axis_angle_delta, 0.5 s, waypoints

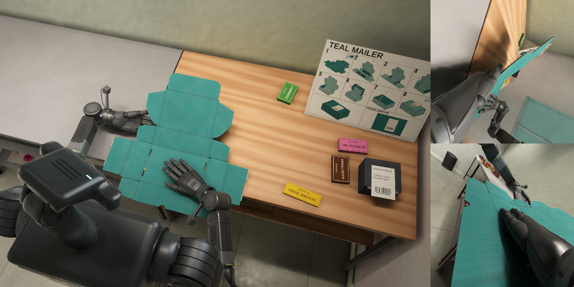R 345 -40 731, 23 33 -92, 39 83 40, 36, tips 58 100 77, 27 145 94, 4 157 97, -18 149 92, -40 126 82. L 491 143 886, -31 -82 48, -45 58 68, 14, tips 56 -104 74, 25 -135 106, 4 -131 119, -14 -118 118, -40 -123 85. Base. Camera -88 -335 1969, 45 16 -88, 28 -96 -4

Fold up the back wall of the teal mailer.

right position: -0.3 -0.3 -1.5; rotation: -0.74 0.67 0.06 4.7; gripper: 1.6; thumb: -0.1 0.3 -0.4; index: 0.0 -1.1 1.2; middle: 0.1 -1.3 1.5; ring: 0.0 -1.2 1.3; little: -0.1 -0.6 0.6
left position: -0.9 -0.4 0.3; rotation: 0.25 -0.90 -0.36 7.5; thumb: 0.1 0.0 0.0; index: 0.0 0.0 0.0; middle: 0.0 0.0 0.0; ring: 0.4 1.2 0.4; little: 0.0 0.0 0.0
base: 0.0 0.0 0.0
